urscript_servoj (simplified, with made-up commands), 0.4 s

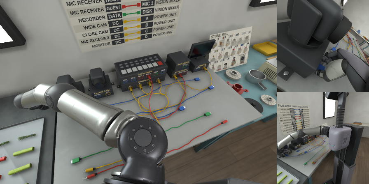R joints 92 24 31 38 115 90 -17, 527 -383 30, 10 -22 -97, -89 -45 1, 14, tips 10 27 104, 22 53 106, 4 55 105, -8 36 47. Torso joints 825. Base. Head -80 51. Camera 58 -72 633, 11 -62 -78, -98 -17 0
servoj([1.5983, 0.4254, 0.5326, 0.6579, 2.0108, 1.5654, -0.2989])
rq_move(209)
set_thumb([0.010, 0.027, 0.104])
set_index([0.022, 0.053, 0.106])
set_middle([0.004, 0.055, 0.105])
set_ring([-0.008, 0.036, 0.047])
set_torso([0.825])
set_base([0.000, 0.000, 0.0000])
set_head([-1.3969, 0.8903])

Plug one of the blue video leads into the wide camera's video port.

servoj([1.6160, 0.4359, 0.5295, 0.6946, 2.0034, 1.5569, -0.2836])
rq_move(254)
set_thumb([0.013, 0.043, 0.098])
set_index([0.019, 0.044, 0.103])
set_middle([0.004, 0.046, 0.102])
set_base([0.000, 0.000, 0.0002])
set_head([-1.3950, 0.8900])
